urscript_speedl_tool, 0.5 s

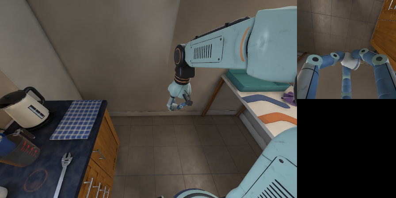R 131 421 370, 0 100 -1, -94 0 34, 21, tips 0 -15 145, 18 10 146, -18 10 146. Base. Head -11 45. Camera 1561, 0 71 71, 100 0 0

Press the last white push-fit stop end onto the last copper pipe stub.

speedl(in_tool([0.000, 0.000, 0.000, 0.00, 0.00, 0.00]), a=5)
rq_move(245)
set_thumb([0.000, 0.000, 0.000])
set_index([0.000, 0.000, 0.000])
set_middle([0.000, 0.000, 0.000])
set_base([-0.021, -0.070, -0.159])
set_head([0.00, 0.00])
